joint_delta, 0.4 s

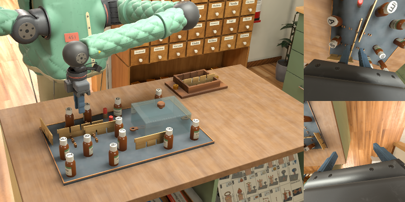R joints 0 111 10 107 113 -93 19, 598 -620 284, 0 0 -100, 0 -100 0, 110. L joints 104 5 -96 95 103 -84 -6, 657 -245 129, 0 0 -100, 100 -7 0, 26. Torso joints 528. Base. Camera 1794 -728 861, -71 50 -50, 56 83 4

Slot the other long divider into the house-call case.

L487487498488488505468500 B500500500
